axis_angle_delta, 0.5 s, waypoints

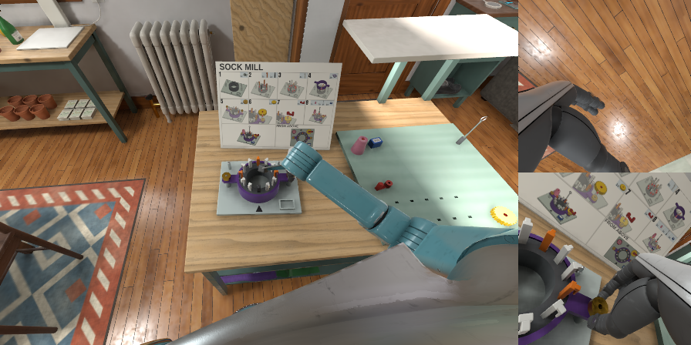R 461 -267 855, 1 0 -100, 83 -56 1, 12, tips 13 28 125, 17 65 125, 6 45 70. L -259 381 640, -95 20 -25, -27 -9 96, 96, tips 15 12 123, 21 -106 124, 4 -106 125. Base. Head -21 54. Camera 113 -26 1426, 55 -21 -81, -36 -93 0

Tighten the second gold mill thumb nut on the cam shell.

right position: 0.0 0.1 0.0; gripper: 1.8; thumb: -0.3 -0.3 -0.1; index: 0.3 0.4 0.0; middle: 0.0 0.0 0.0
left position: 0.0 0.0 0.0
base: 0.0 0.0 0.0
